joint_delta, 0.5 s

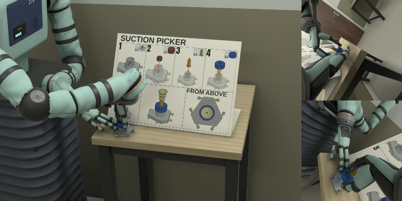R joints 55 24 -55 79 117 -96 -48, 407 -2 38, 0 1 -100, -64 77 0, 39, tips 13 14 104, 20 66 105, 5 65 105. L joints 14 6 -66 108 6 -123 102, 305 6 -15, 11 24 -97, -99 -1 -11, 25, tips 47 -87 63, 22 -121 81, 4 -129 85. Torso joints 248. Base. Camera 1040 -1273 827, -34 82 -45, 93 36 -5

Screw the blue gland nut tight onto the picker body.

R504498499492507495498494t500503500i500498500m500498500 L496489533477553498470485i505529520m502515513 T499 B500500500
